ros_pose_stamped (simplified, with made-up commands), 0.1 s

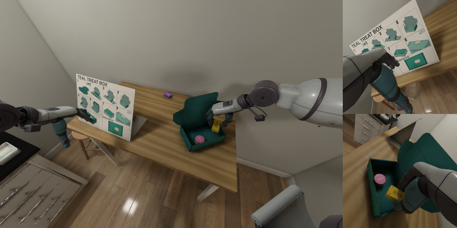R 465 -412 105, 3 -5 -100, 73 69 -2, 31, tips 22 29 153, 30 80 155, 6 81 154. L 658 228 157, 0 1 -100, -82 57 1, 119, tips 21 14 152, 29 -128 154, 6 -131 154. Base. Head -24 46. Camera 206 -32 585, 64 -28 -72, -40 -91 0
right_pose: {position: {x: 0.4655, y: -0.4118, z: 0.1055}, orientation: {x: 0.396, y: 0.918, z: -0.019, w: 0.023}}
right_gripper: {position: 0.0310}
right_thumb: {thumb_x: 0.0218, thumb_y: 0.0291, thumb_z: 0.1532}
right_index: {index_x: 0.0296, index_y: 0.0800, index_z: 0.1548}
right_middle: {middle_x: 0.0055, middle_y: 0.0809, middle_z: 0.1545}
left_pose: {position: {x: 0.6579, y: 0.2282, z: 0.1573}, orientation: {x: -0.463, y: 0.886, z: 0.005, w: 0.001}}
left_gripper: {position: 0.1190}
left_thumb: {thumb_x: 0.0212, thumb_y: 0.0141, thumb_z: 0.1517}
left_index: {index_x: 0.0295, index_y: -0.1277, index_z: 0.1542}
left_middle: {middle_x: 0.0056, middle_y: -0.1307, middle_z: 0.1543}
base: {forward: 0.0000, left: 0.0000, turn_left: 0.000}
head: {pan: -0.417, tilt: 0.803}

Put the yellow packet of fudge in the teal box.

right_pose: {position: {x: 0.4655, y: -0.3896, z: 0.1047}, orientation: {x: 0.392, y: 0.920, z: -0.016, w: 0.021}}
right_gripper: {position: 0.0160}
right_thumb: {thumb_x: 0.0222, thumb_y: 0.0398, thumb_z: 0.1512}
right_index: {index_x: 0.0295, index_y: 0.0724, index_z: 0.1529}
right_middle: {middle_x: 0.0056, middle_y: 0.0785, middle_z: 0.1535}
left_pose: {position: {x: 0.6577, y: 0.2282, z: 0.1571}, orientation: {x: -0.463, y: 0.886, z: 0.005, w: 0.001}}
left_thumb: {thumb_x: 0.0212, thumb_y: 0.0142, thumb_z: 0.1520}
left_index: {index_x: 0.0295, index_y: -0.1294, index_z: 0.1540}
left_middle: {middle_x: 0.0054, middle_y: -0.1305, middle_z: 0.1539}
